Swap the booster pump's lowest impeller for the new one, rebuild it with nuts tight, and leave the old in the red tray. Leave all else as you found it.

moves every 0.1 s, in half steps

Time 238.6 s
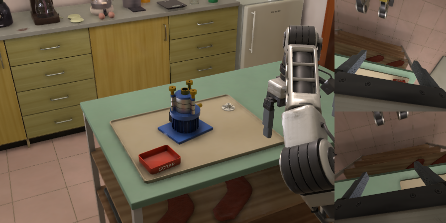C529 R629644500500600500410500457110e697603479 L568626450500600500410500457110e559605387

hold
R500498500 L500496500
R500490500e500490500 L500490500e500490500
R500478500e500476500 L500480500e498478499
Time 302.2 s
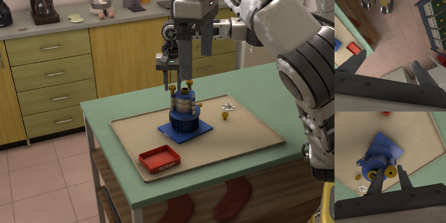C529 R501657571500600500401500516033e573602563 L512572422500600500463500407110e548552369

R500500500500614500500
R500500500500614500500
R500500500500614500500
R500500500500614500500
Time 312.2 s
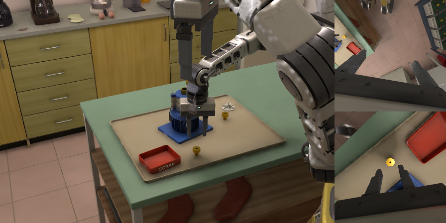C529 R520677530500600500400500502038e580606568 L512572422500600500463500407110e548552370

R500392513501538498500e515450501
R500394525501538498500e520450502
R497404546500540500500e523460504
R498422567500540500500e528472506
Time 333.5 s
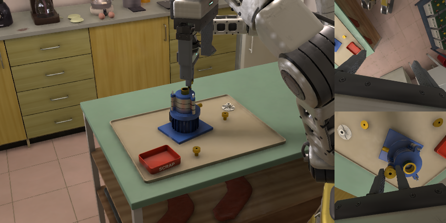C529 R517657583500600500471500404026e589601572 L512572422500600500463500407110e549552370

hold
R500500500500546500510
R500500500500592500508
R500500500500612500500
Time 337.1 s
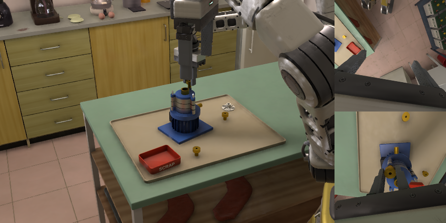C529 R517657583500600500579500439025e587594570 L512572422500600500463500407110e549552370

R500500500500390500504
R500500500500390500500
R502500501500390500500
R502500501500390500500
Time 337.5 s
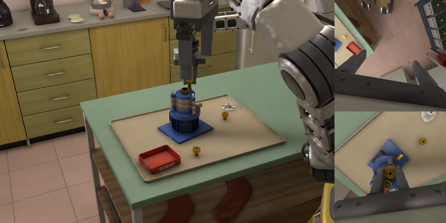C529 R517657583500600500599500515024e588595571 L512572422500600500463500407110e549552370

R500500500500390500500
R500500500500390500500e502502501
R500500500500392500500
R500500500500392500500
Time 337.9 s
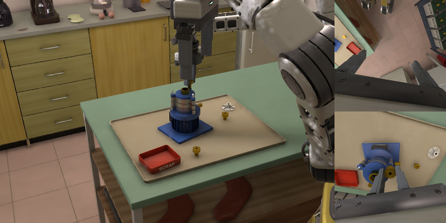C529 R517657583500600500558500581024e588596571 L512572422500600500463500407110e549552370

R502500501500390500500
R502500501500390500500
R500500500500390500500
R500498500500390500500e500500500
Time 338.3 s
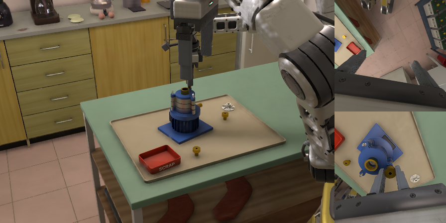C529 R517657583500600500491500600024e588598572 L512572422500600500463500407110e549552370

R500498500500390500500
R500496500500390500500
R500496500500390500500
R500496500500392500500
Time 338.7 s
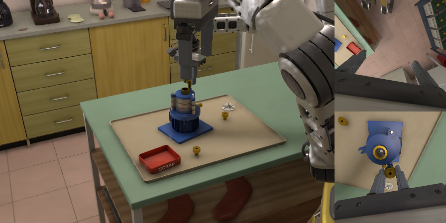C529 R517656583500600500422500562024e588599572 L512572422500600500463500407110e549552370

R500496500500398500500
R500498500500434500500
hold
hold
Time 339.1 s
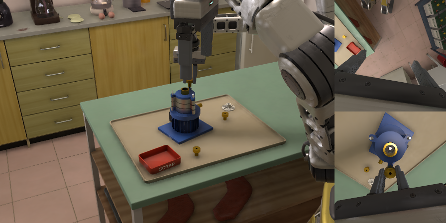C529 R517656583500600500402500518024e588600572 L512572422500600500463500407110e549552370

hold
R500486500500510500500
R504474502500520500500
R524470515500530500500
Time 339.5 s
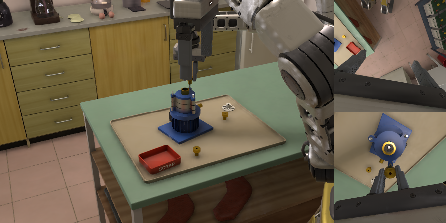C529 R518652583500600500404500528024e589599572 L512572422500600500463500407110e549552370

R548476533500536500500e545486513
R571486550498540499500
R583498557498540499500
R581522556500540500500
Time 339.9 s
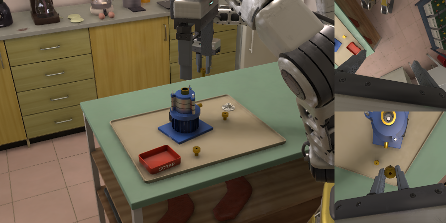C529 R533651594500600500416500554024e601598576 L512572422500600500463500407110e549552370

R572546551501540498500
R554574539501538498500
R536592526500538500500
R522602514500538500500
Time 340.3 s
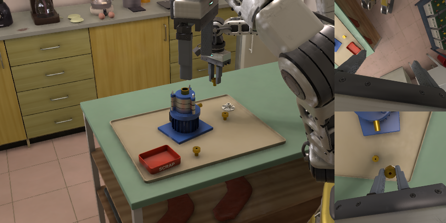C529 R543667602500600500435500576024e611604579 L512572422500600500463500407110e549552370

R512606507500538500500
R505606503500534500500e487522500
R501602503500526500500
R497580501502514501500
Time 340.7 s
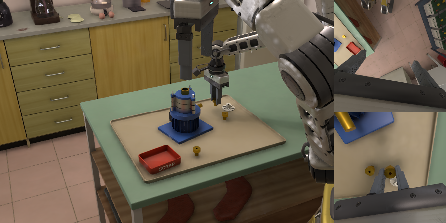C529 R544689603501600500454501589024e608610579 L512572422500600500463500407110e549552370

R501560498
R500538500
R500522500
R500510500
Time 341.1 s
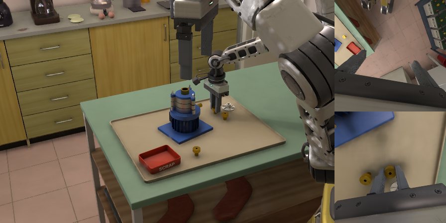C529 R544696603500600500454500589024e606613579 L512572422500600500463500407110e549552370

hold
hold
hold
R500500500
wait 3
R500502500500500500514
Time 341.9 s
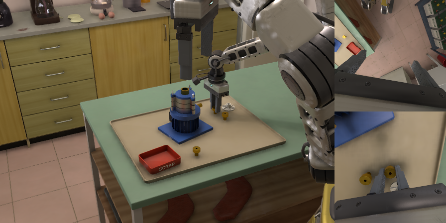C529 R544696603500600500454500589024e606613579 L512572422500600500463500407110e549552370

hold
hold
hold
R500496500
R500488500
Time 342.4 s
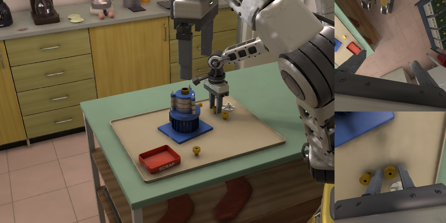C529 R544697603500600500454500589038e606613579 L512572422500600500463500407110e549552370

R500476500
R500460500
R500446500500504500500
R500436500500512500500
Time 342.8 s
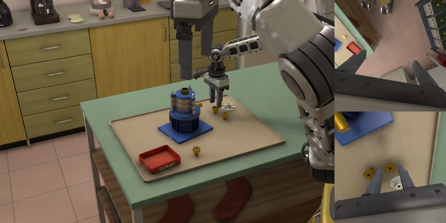C529 R544689603500600500455500589038e608611579 L512572422500600500463500407110e549552370

R500434500500520500500
R500432500500530500500
R498432499500536500500
R496432495500536500500
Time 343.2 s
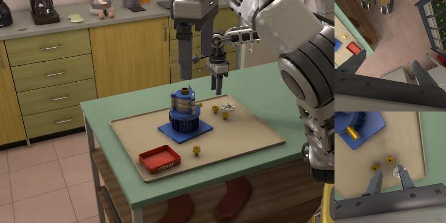C529 R544674603500600500474500597038e611607579 L512572422500600500463500407110e549552370

R493434492498536499500
R490436490498538499500
R483438486500538500506e487470495
R477442480500536500500e483470493
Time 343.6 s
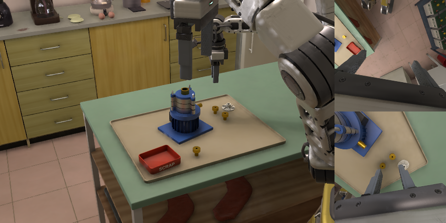C529 R542660600500600500502500600044e610602578 L512572422500600500463500407110e549552370

R470448472500536500500
R462462465500538500500
R454476459500538500500
R452490455500536500500
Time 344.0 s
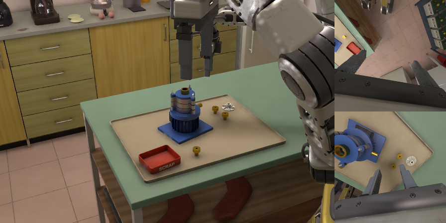C529 R534651593500600500529500596044e604597577 L512572422500600500463500407110e549552370

R450498454500536500500
R450500454500538500500
R450500454500538500500
R450500454500538500500
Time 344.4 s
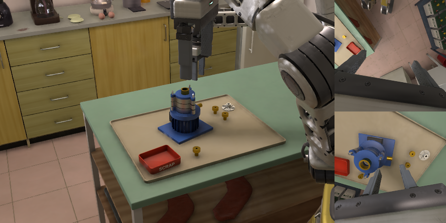C529 R523651583500600500554500584044e595596574 L512572422500600500463500407110e549552370

R451502457500536500500
R454502459500536500500
R464506466500536500500
R476510478500530500500
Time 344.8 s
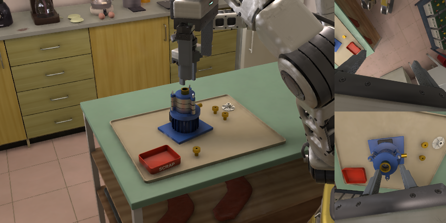C529 R514652574500600500575499567044e586595570 L512572422500600500463500407110e549552370

R486512488499520502500
R495506497499510502500
R500502500
hold
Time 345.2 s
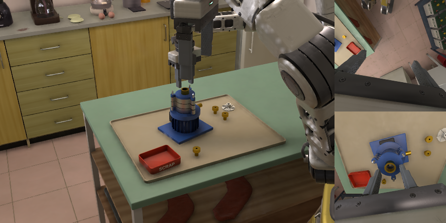C529 R512653573500600500581500559044e584595569 L512572422500600500463500407110e549552370

R500500500
R500506500
R501518498
R501528498
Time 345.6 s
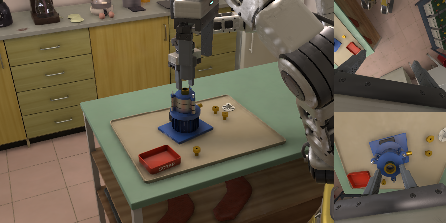C529 R512656572500600500581500559044e584596569 L512572422500600500463500407110e549552370

R500532500e497506501
R500528500
R500516500
hold
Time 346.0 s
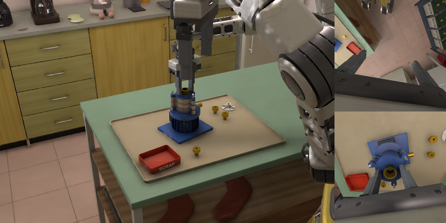C529 R512660572500600500580500559044e584597569 L512572422500600500463500407110e549552370

hold
R500500500500500500478
hold
hold
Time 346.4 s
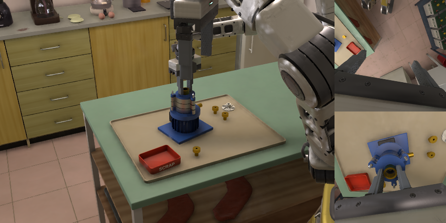C529 R512660573500600500581500559029e584597569 L512572422500600500463500407110e549552370

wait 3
R500488500500500500490
R500474500
R500462500
R505460498
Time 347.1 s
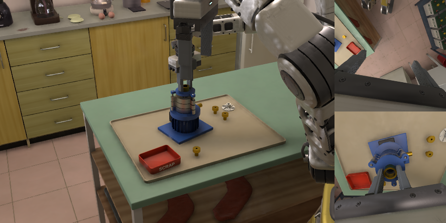C529 R512656573500600500581500559029e584596569 L512572422500600500463500407110e549552370

R531464497
R562472495
R589484496
R601494494
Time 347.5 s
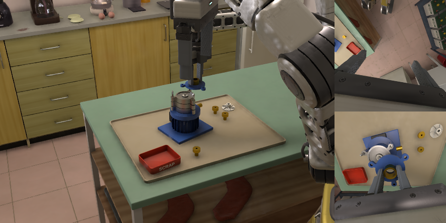C529 R524651572500600500580500559029e596594574 L512572422500600500463500407110e549552370

R607498492
R607502492e602518517
R600522493
R588546493
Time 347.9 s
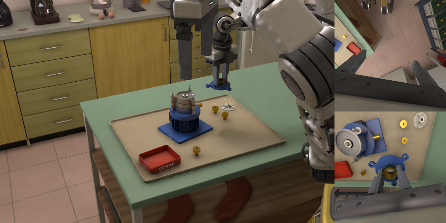C529 R544651571499600500581500559029e618598578 L512572422500600500463500407110e549552370

R565574497
R543592496
R526602498
R514604499
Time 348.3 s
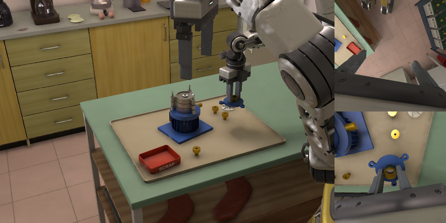C529 R557671570500600500581500559029e628607579 L512572422500600500463500407110e549552370

R507604499
R503598499
R500580500e482520504
R500558500
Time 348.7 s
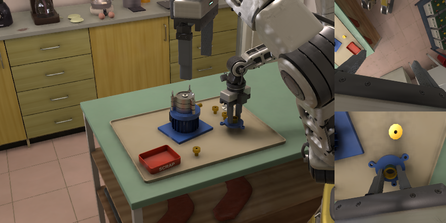C529 R558690570500600500580500559029e624611579 L512572422500600500463500407110e549552370

R500536500
R500520500
R500508500
hold
